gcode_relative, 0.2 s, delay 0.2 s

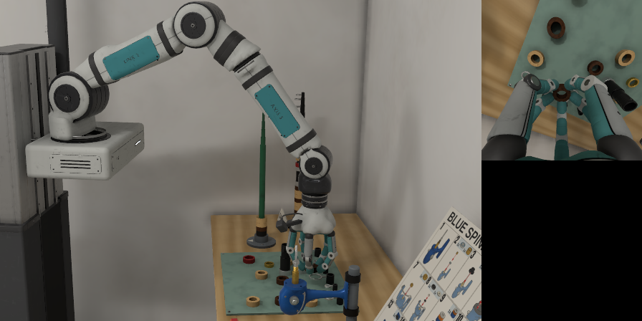R 641 -78 66, 0 0 -100, 19 98 0, 27, tips 0 -22 146, 20 -7 146, 13 18 146, -12 17 146, -20 -7 146. Camera 629 -1504 681, -11 96 -25, 99 11 1

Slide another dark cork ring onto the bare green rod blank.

G91 G1 X-10.0 Y22.0 Z41.7 A-0.1 B0.0 C1.3 S12.0
